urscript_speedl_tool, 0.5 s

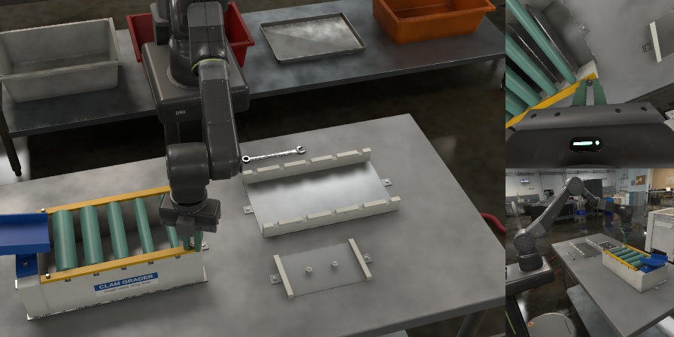R -104 1034 825, 0 100 0, 98 0 -17, 12. Base. Camera 1167, 1 70 71, 100 -2 0

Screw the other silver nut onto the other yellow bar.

speedl(in_tool([0.002, -0.005, 0.000, 0.01, 0.00, 2.03]), a=5)
rq_move(255)
set_base([0.000, 0.000, 0.000])
